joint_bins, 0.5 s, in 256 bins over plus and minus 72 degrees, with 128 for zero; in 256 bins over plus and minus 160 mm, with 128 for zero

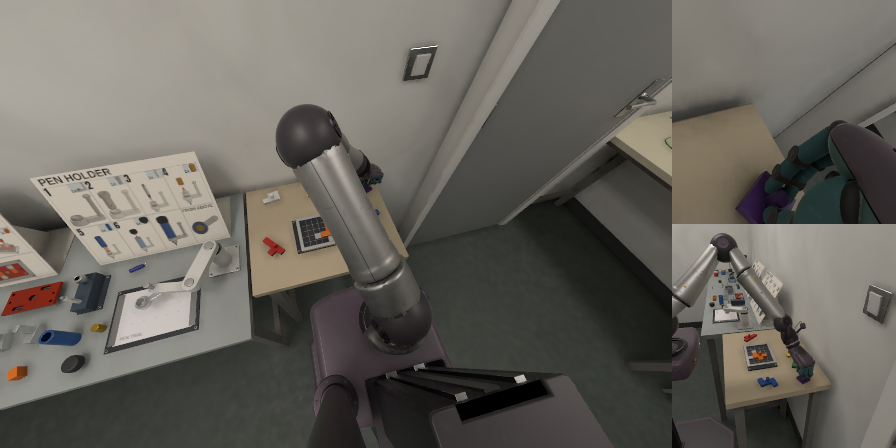R joints -26 49 -39 103 -13 15 71, 573 -110 28, 0 0 -100, 56 -83 0, 8, tips 15 34 125, 24 56 126, 7 56 126, -10 40 66, -22 39 59. Torso joints 643. Camera 9 139 714, 51 -11 -85, -22 -98 0

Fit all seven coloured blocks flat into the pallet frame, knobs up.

122 118 123 132 127 135 128 0 128 135 126 127 124 127 127 125 126 128 128 125 129 128 125 128
